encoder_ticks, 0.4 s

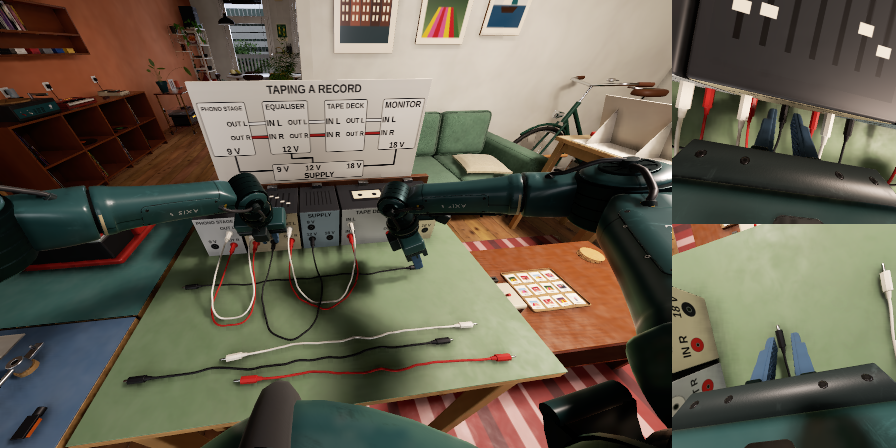R joints 95 45 -111 98 -102 94 -29, 462 -311 45, -5 -42 -91, -99 13 0, 21. L joints 95 18 -107 79 -104 62 -118, 600 55 72, 41 -5 -91, -10 -100 1, 21. Torso joints 339. Base. Camera 114 -19 480, 77 -17 -62, -22 -98 0
3124,2563,785,3162,891,3116,1719,21,3129,2250,825,2947,868,2755,703,21,339,0,0,2048

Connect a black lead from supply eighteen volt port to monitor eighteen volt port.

3124,2563,785,3162,891,3116,1719,21,3215,2323,845,3071,891,2850,810,21,339,0,0,2048
